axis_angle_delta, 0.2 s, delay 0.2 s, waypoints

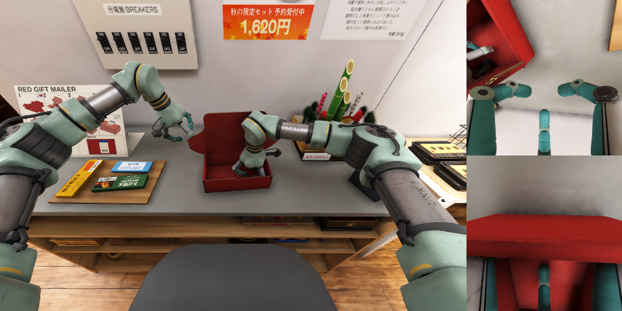R 544 -70 -1, 6 0 -100, -91 41 -5, 38, tips 0 -29 131, 23 12 128, -22 13 129. L 620 171 134, 17 -33 -93, -21 91 -36, 45, tips 0 31 133, 25 -15 133, -27 -15 133. Base. Head 0 42. Camera 107 1 499, 74 0 -67, 0 -100 0

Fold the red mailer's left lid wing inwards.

right position: -0.1 0.0 -1.0; rotation: 0.13 0.97 0.20 0.5; gripper: 4.5; thumb: 0.0 0.0 0.1; index: 0.3 0.3 0.4; middle: -0.4 0.2 0.3
left position: -3.9 -2.8 -0.7; rotation: -0.09 0.99 -0.06 8.5; gripper: 4.6; thumb: 0.0 0.0 0.0; index: 0.3 -0.1 -0.1; middle: 0.0 0.0 0.0
base: 0.0 0.0 0.0
